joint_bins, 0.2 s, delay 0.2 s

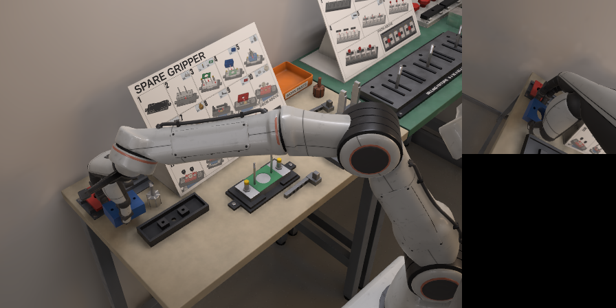R joints -41 23 81 -48 60 42, 638 396 62, 1 0 -100, 100 -4 1, 52, tips 22 29 176, 34 103 178, 9 103 178, -15 60 80, -31 59 72. Torso joints 345. Base. Camera -169 690 942, 58 -46 -67, -65 -76 -4

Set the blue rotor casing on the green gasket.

128 128 126 128 130 126 70 128 128 128 128 128 128 128 128 128 128 128 128 128 128 128 128 128 128 128
